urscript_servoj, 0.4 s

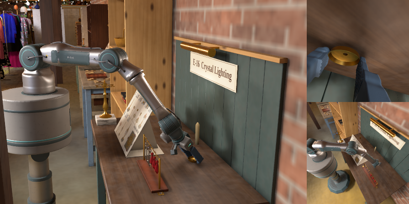R joints 47 84 58 -116 -39 71, 636 -452 20, 60 19 -78, -20 98 8, 56. Torso joints 414. Base. Camera -264 -1781 681, 45 86 -24, 89 -46 0
servoj([0.8290, 1.4622, 1.0059, -2.0187, -0.6838, 1.2320])
rq_move(98)
set_torso([0.414])
set_base([0.000, 0.000, 0.0000])

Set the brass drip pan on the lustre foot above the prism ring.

servoj([0.8338, 1.3355, 1.0569, -2.1012, -0.7296, 1.3217])
rq_move(110)
